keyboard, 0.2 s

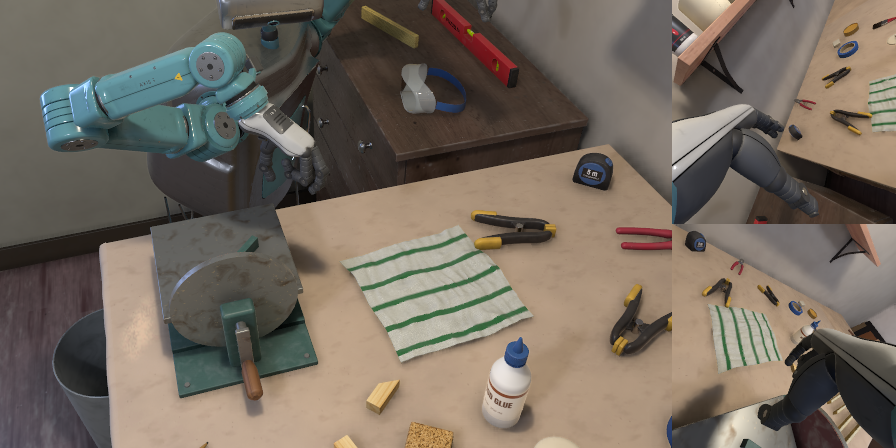R -73 678 843, 0 100 0, 88 0 -48, 43, tips 15 5 123, 15 83 117, 6 44 75. L 210 548 1179, 0 100 0, -93 0 38, 96, tips 15 12 123, 21 -106 124, 4 -106 125. Camera 902, -1 67 74, 100 1 0

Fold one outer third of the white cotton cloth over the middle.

R> d26 f15 w9 k1 e5 x14 thumb 0 7 -11 index 1 -7 -2
